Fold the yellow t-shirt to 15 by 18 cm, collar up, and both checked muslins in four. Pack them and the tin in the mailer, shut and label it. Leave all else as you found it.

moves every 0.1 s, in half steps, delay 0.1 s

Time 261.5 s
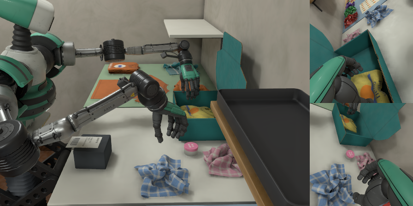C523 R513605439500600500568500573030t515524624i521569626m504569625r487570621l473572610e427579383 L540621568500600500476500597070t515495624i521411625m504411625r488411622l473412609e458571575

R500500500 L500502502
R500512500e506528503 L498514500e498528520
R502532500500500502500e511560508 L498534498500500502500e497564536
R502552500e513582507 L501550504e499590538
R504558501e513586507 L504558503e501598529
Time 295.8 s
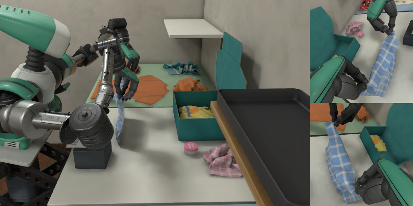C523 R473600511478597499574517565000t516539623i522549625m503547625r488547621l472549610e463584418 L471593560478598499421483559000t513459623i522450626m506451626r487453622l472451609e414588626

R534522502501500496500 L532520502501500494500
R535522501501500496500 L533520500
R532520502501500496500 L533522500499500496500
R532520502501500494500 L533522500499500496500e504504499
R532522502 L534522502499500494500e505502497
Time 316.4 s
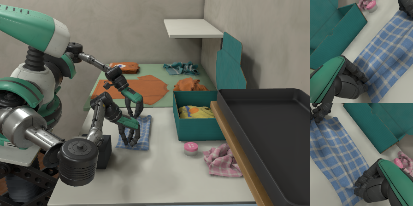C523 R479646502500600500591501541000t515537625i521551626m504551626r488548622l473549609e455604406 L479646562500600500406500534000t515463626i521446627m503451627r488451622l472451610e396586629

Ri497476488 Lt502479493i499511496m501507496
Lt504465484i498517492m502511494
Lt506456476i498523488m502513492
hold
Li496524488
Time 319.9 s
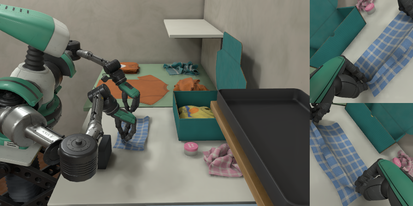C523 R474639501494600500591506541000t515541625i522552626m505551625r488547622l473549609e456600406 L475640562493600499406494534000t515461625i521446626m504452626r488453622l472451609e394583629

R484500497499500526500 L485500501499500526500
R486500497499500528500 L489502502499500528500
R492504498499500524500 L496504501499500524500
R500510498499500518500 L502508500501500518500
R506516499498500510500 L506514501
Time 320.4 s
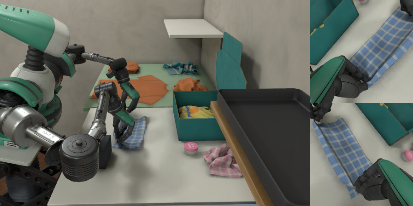C523 R469639501472596499587526541000t515542624i522552626m505551625r488547622l473549609e456601407 L470640562472596498410474534000t515461625i521446626m504452626r488453622l472451609e400589629

R510518500e502500500 L508518500
R512516500 L512516500
R516512499 L516512501
R516506499 L514506503
R510502500 L510502502
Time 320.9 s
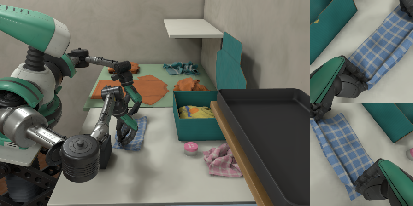C523 R471644501465594498585532541000t515542624i522552626m505551625r488547622l473549609e456602408 L473644562466594498411468534000t515461625i521446626m504452626r488453622l472451609e405593628

R506500499 L506500501
R502500498
hold
hold
hold
R504500501t505535481i497478489m500492495r500502500l499502501 L502500500t504463480i498522490m501510494r500498500l500499500
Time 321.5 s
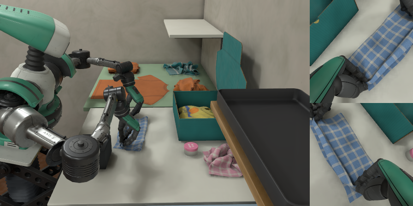C523 R473644501466594498585532541000t515542624i522552626m505551625r488547622l473549609e456602408 L474644562466594498411468534000t515461625i521446626m504452626r488453622l472451609e406595628

R506500499t503517492i498491496m500501498r499508500l498506501 L506498501t502481491i499509495m501499497r499492501l499494500
R508500500t501495499i499508500m500511500r500515501l499515501 L508498502t500503498i500494499m501487499r500485501l499482501
R510498500t501486500i499513500m500513500r500519501l500518500 L508498502t499511500i500488500m501486500r500481501l500486500
R510498500t501483501i500515500m500513501r500512500l501513500 L508498500t499514500i500488499m501485500r501488500l501488500
R508498502t500487501i500508499m500506501l501506499 L508498500m500492500r500494499l501495499
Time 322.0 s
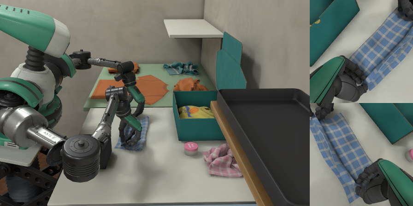C523 R475644501466594498585532541011t515535624i521561626m504562625r488563622l471564610e457602408 L476644562466594498411468534011t515465624i521439626m504439625r487437623l472436610e407595627

R508498502t500496500i500501499 L506500499t500504500i500498499m500497500
R508498502 L506500499
Rt500501500 Lm500501500
Lt500499500
L500498500
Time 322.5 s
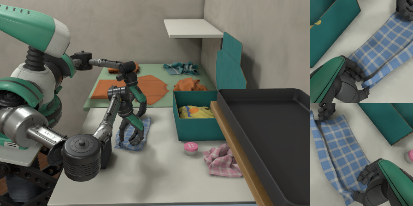C523 R477644501466594498585532541023t515528624i521565625m504566626r487566622l472567609e457602409 L478644562466594498411468534023t515472624i521435625m504434625r487434621l472432609e408597627

hold
hold
R500500498
R500498498
R502488500503496496500 L500488500498504498500
R502474500503490493500 L502472500498508491500
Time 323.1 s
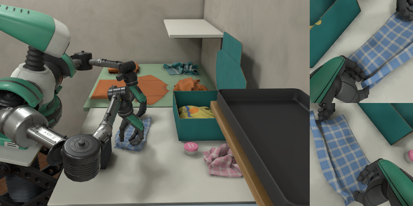C523 R477643501466594498585532541023t515528624i521565625m504566626r487566622l472567609e457602408 L478644562466594498411469534022t515472624i521435625m504435625r487434621l472432609e408597627

R504458499505486487500 L506456501497514485500
R505448495505482483500 L508448500495520483500
R507446493507476483500 L512444500495524483500
R508450489505472487500 L514448501497526485500
R509452485504472489500 L518450503496528487500
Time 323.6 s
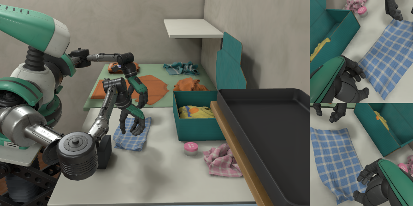C523 R479633500477597498582520554023t515528624i521565625m504566626r487566622l472567609e456599405 L480633562477597499414480547022t515472624i521435625m504435625r487434621l472432609e406593628

R508454479504472489500e483480472 L518454501496528489500
R507454475504472489500 L520454502496528487500
R508456471504472489500 L522458502496528487500
R508460467504470489500 L526460505498528487500e523506494
R510464461504472489500 L527464505498528487500e526504493
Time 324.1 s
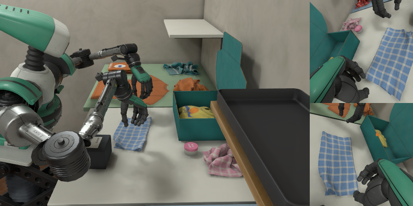C523 R482620494490599498565508575023t515528624i521565625m504566626r487566622l472567609e451594399 L486620563490599501429492570022t515472624i521435625m504435625r487434621l472432609e409594627

R510468461504474491500 L526468505498526489500
R507472463504476491500 L524472503496524491500
R506480469503480493500 L520480504498520491500
R505486474503486494500 L516486503499514494500
R503492486 L510494502
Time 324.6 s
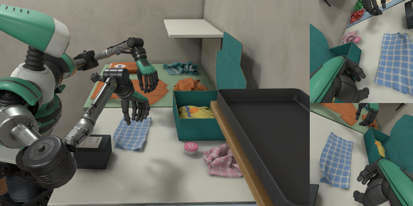C523 R484613485499600500548501588023t515528624i521565625m504566626r487566622l472567609e444593391 L493613564499600500445500584022t515472624i521435625m504435625r487434621l472432609e415596625

R501498496500498500500 L504498501500502498500
hold
hold
R491506517500496500500t500498500i500503500m500502500r500503500l500503500 L500508488500504502500t500503500i500497500m500497500r500497500l500496500
R481514537500490498500t500493500i500507500m500506500r500507500l500507500 L501518472500510502500t500507500i500493500m500493500r500493500l500493500
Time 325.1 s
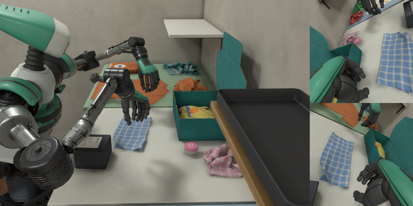C523 R484613484500600500546500589023t515528624i521565625m504566626r487566622l472568609e443593390 L494613564500600500447500585022t515472624i521435625m504435625r487434621l472432609e416596625

R471526557498484498500 L504530456500514502500
R466534569499480496500 L506538446500518500500
R465540577501478496500e537514542 L505544442498520500500
R467544577501478496500 L503546442498520500500
R471546576501478496500 L502546439500520500500
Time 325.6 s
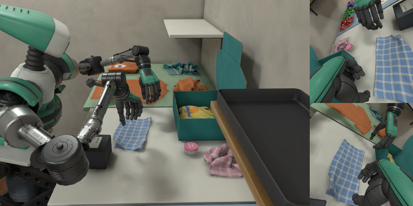C523 R477621501502600500531500595036t515521624i521572625m504572626r487572622l472574609e450597398 L495622551499600499460500592036t515479624i521428625m504428625r487427622l472426609e424602621

R475548575501480496500 L502548439500520502500
R480550573500480498500 L502550439500520502500
R480552572500482498500 L499550441500516500500e527522475
R485552566500484498500 L498548445500514498500
R489548557500486498500 L497542451498512498500
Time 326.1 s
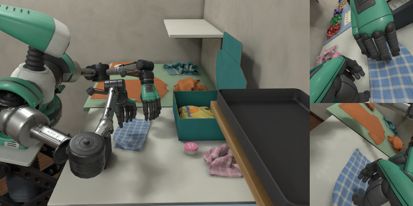C523 R471633518505600500515500599036t515521624i521572625m504572626r487573622l472574609e459603413 L495634537497600500475499597036t515479624i521428625m504428625r487427622l472426609e433609613

R492540543500490500500 L497534463498510500500
R494528529500494500500 L497524473
R497514516502496500500 L499512485500502500500
R499504506
hold
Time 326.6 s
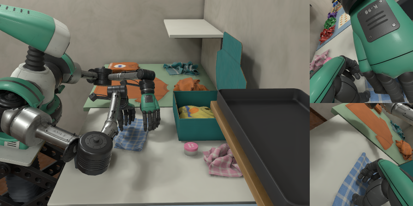C523 R470642529505600500506500600036t515521624i521572625m504572626r487573622l472574609e462608422 L495642528498600500482500598036t515479624i521428625m504428625r487427622l472426609e436613609

hold
R500506500 L500506500
R500514500 L500514500
R502518498 L500518500
R502518498 L502516500
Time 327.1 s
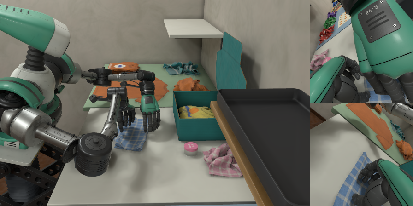C523 R470644529505600500506499600036t515521624i521572625m504572626r487573622l472574609e461609422 L495644528498600500482500598036t515479624i521428625m504428625r487427622l472426609e436614609

R500516500 L502516500
R500516500 L500516500
R500510500 L500510500
L500504500
Rt500501500
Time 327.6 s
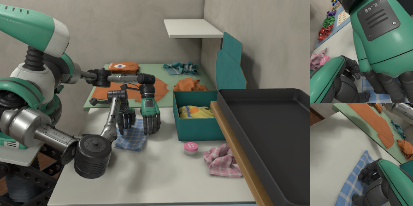C523 R470647529505600501506499600036t515521624i521572625m504572626r487573622l472574609e461610422 L495647528498600500482500598036t515479624i521428625m504428625r487427622l472426609e435615608

hold
Rt500503500i500498500m500497499r500497500l500497500 Lt501498500i500501500m500503500r500503500l500503500
Rt500505500i500496500m500494499r500495500l500494500 Lt500496500i500503500m500505500r500505500l500505500
Rm500495500r500495500
Ri500496500m500496500r500495500l500495500 Lt500496500i500503500m500505500r500505500l501505500
Rt501504500i500496500m500496500r500495500l500495500 Lt500496500i500503500m500505500r500505500l501505500
Rt501504500i500496500m500495500r500495500l500495500 Li500503500m500505500r500505500l500505500
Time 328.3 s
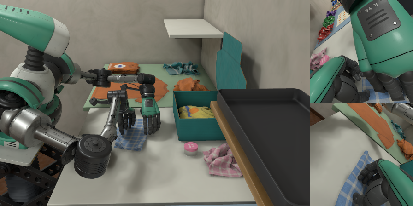C523 R470647529505600501506499600029t514524624i521569625m504566625r487567622l472568609e461610422 L495647528498600500482500598030t515476624i521431625m504433625r487432622l472431609e436615608

Rt501504500i500496500r500494500l501495500 Lt500496500i500503500m500505500r500505500l500505500
Rt500505500i500496500m500496500r500494500l501495500 Lt500496500i500503500m500505500r500505500l500505500
Ri500496500m500495500r500494500l500495500 Lt500496500i500503500m500505500r500505500l500505500
Rt500505500i500496500r500494500l500496500 Lt500495500i500503500m500505500r500505500l500505500
Rt501506500i500496500m500495500r500494500l500495500 Lt500495500i500503500m500505500r500505500l500505500
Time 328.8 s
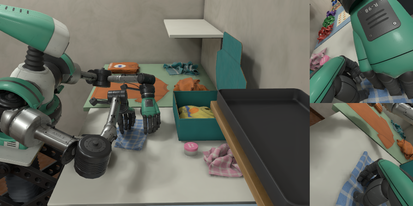C523 R470647529505600501506499600020t514527624i521564625m504561625r487559622l473561609e461610422 L495647528498600500482500598021t515473624i521434625m504440625r487439622l473438609e436615608

Rt501506500i500496500m500495500r500494500l500495500 Lt500495500i500503500m500505500r500505500l500505500
Rt501507500i500496500m500495500r500494500l500495500 Lt500495500i500503500m500505500r500505500l500505500
Rt501507500i501496500m500495500r500494500l500495500 Lt500495500i500503501m500505500r500505500l500505500
Rt501507500i501496501m500494500l500495500 Lt500495500i500503501m500506500r500505500l500506500
Rt501507499i500496500m500494499l500496500 Lt500494500i500504500m500506500r500506500
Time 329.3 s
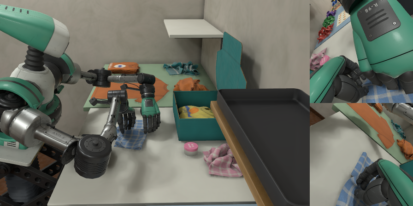C523 R470647529505600500506499600008t514533625i520558625m504554626r487550622l472554609e461610422 L495647528498600500482500598010t515468624i521439625m504447626r487447622l472446609e436615608

Rt501502499i500494500m500494499 Lt500494500i500506500
Ri500493499 Lt500493499i500506499
Ri500493499 Lt500498499i500506500
Rt501510497 Li500506499
Rt503525491i499489495m500494496 Li500506499
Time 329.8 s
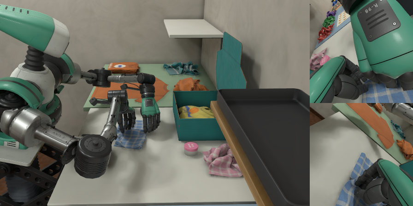C523 R470647529505600501506499600002t515534625i521551626m504549626r487547622l472549609e461610422 L495647528498600500482500598000t515464625i521446626m504451627r487453622l472451609e435615608

Rt505538483i498482491m501490494 Li500506499
Rt506541479i497479489m501489493 Lt501483495i499508497m501505497
Lt503469487i498514493m501509495
Rm500487493 Lt505459478i497520489m502512492
hold
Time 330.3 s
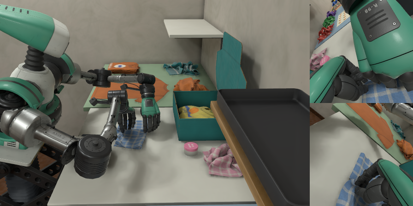C523 R470647529505600501506499600000t516537625i522552626m507550626r487547622l472549609e461610422 L495647528498600500482500598000t515464625i521449626m504452626r487453622l472451609e436615608

Lm502509494
Rt506539479i497478489 Lt505465480m501505497
Lt505466481
hold
Ri497477489
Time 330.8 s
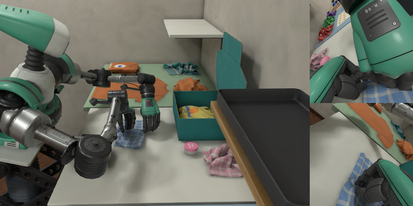C523 R470647529505600501506499600000t515537624i521551626m502549626r487547622l472549609e461610422 L495647528498600500482500598000t515458623i523447626m505458622r487453622l472451609e435615608

hold
Rt506540479
Rm503487494
hold
Rm503487493
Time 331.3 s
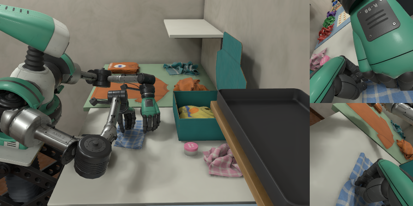C523 R470647529505600501506499600000t516537625i522551626m504550626r487547622l472549609e461610422 L495647528498600500482500598000t515458623i523447626m505458622r487453622l472451609e435615608

Rm500486492
hold
Rt505540478
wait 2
R500500498e504492501 L500496502
R498490498e504486501 L500488502
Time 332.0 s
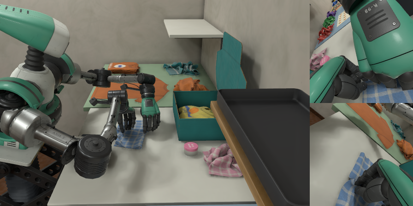C523 R470647529505600501506499600000t516537625i522551626m504549626r487547622l472549609e461610422 L495647528498600500482500598000t515458623i523447626m505458622r487453622l472451609e435615608

R500478500 L500474500
R500464500 L500462500
R498460500 L498460500
R498462500 L500462500
R500466500 L500466500
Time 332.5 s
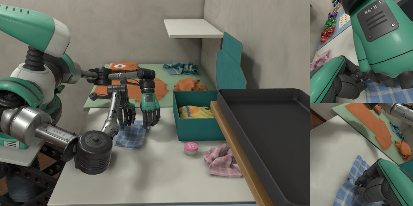C523 R470640529505600501506499600000t516537625i522551626m504549626r487547622l472549609e462606422 L495640528498600500482500598000t515457623i523446626m505458622r487453622l472451609e437613608

R500468502 L500470500
R498476500498500500500 L500476500
R498482500 L500482500
R500490500 L500490500
hold
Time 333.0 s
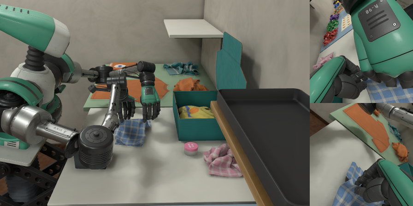C523 R470633529505600500506500600000t516537625i522551626m504549626r487547622l472549609e463603423 L495633528498600500482500598000t515456623i523445626m505459622r487453622l472451609e438611608

hold
hold
hold
hold
R498502500
hold
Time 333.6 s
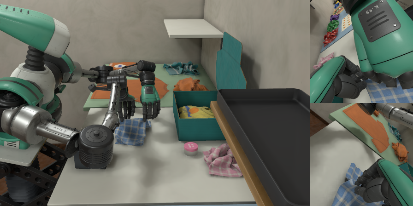C523 R470633529505600500506500600000t516537625i522551626m504549626r487547622l472549609e463603423 L495632528498600500482500598000t515455622i523445627m505459622r487453622l472451609e439611608

hold
hold
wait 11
R498484500 L500486500
R498468500 L500468500
R500450500 L500450500
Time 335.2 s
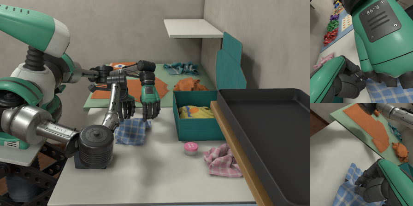C523 R470632529505600500506500600000t516537625i522551626m504549626r487547622l472549609e463603423 L495632528498600500482500598000t515454622i524445627m505459622r487453622l472451609e439611608

R502440500 L500440500
R502434500 L502434500
R502432500 L502434500e518470493
R507434497502498500500 L506436499496494497500
R513436494504498499500 L512436500493488495500
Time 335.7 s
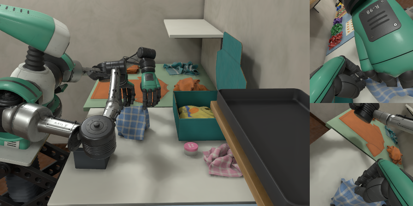C523 R470619529505600500506500600000t516537625i522551626m504549626r487547622l472549609e465596425 L496618528498600500482500598000t515453622i524444627m505459622r487453622l472451609e443605606

R522438492506500499500e502474498 L518438499491486494500
R526440491506500499500e501474494 L527440499489486496500
R533446488506498499500 L533446498491486496500
R537448487506498499500 L535448497491486494500
R538454485 L535454497493488495500
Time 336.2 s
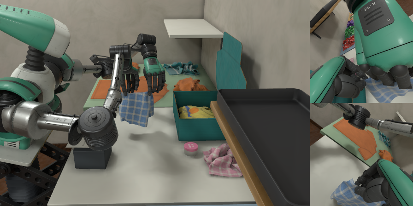C523 R475602527506600504505495600000t516537625i522551626m504549626r487547622l472549609e466589425 L501602528502600492472508596000t516452621i524444627m505459622r487453622l472451609e446600605

R535462486504500499500 L533462498493488497500t504473484
R529470489 L527472497494492497500
R522480492502500498500 L521480498496494497500
R511488496 L511488498
hold
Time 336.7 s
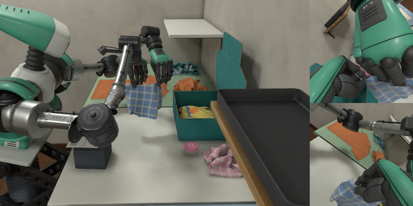C523 R485592524506599508505491600000t516537625i522551626m504549626r487547622l472549609e466587425 L510592527507599487463515592000t516452621i524443627m505460621r487453622l472451609e450596601

hold
Lm500502499
hold
hold
hold
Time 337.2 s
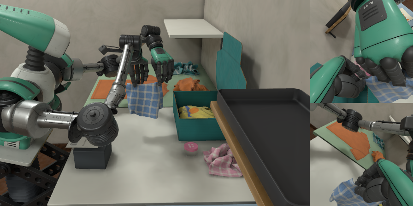C523 R485592524507599509505491599000t516537625i522551626m504549626r487547622l472549609e466587425 L510591527507599486462515591000t516451621i524443627m505461620r487453622l472451609e450596601

hold
hold
hold
hold
hold
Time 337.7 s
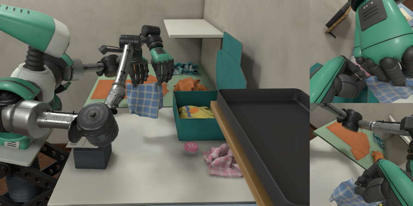C523 R485592524507599509505491599000t516537625i522551626m504549626r487547622l472549609e466587425 L510591527507599486462515591000t516451621i524443627m505461620r487453622l472451609e450596601

hold
hold
hold
hold
hold
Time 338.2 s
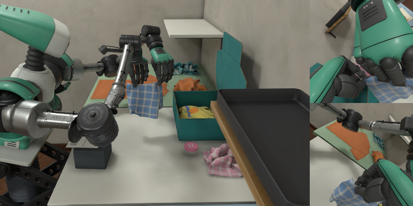C523 R485592524507599509505491599000t516537625i522551626m504549626r487547622l472549609e466587425 L510591527507599486462515591000t516451621i524443627m505461620r487453622l472451609e450596601

hold
hold
hold
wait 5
B501505497
B505517490
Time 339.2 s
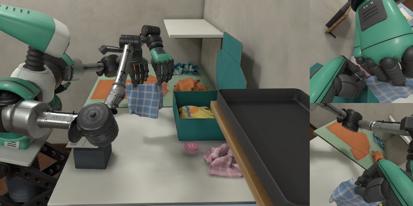C523 R485592524507599509505491599000t516537625i522551626m504549626r487547622l472549609e466587425 L510591527507599486462515591000t516451621i524443627m505461620r487453622l472451609e450596601

B509532482
L502502511498500500500 B512540478
B511537480
B507524486
L498498489
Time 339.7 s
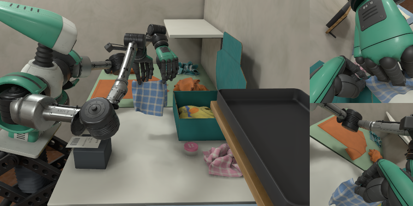C523 R491592533507599508510492599000t516537625i522551626m504549626r487547622l472549609e465587435 L516591535506599485468516593000t516451621i524443627m505461620r487453622l472451609e459596611

hold
hold
hold
hold
hold
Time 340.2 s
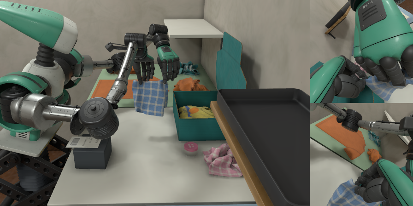C523 R491592532507599508512491599000t516537625i522551626m504549626r487547622l472549609e465587435 L516591534506599486469515594000t516451621i524443627m505461620r487453622l472451609e461596612

hold
hold
hold
hold
hold
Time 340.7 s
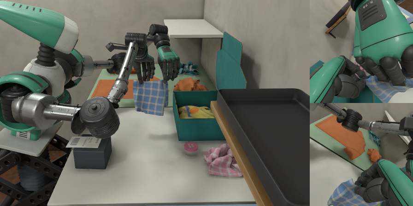C523 R491592533507599508512491599000t516537625i522551626m504549626r487547622l472549609e465587436 L516591534506599486469516594000t516451621i524443627m505461620r487453622l472451609e461596613

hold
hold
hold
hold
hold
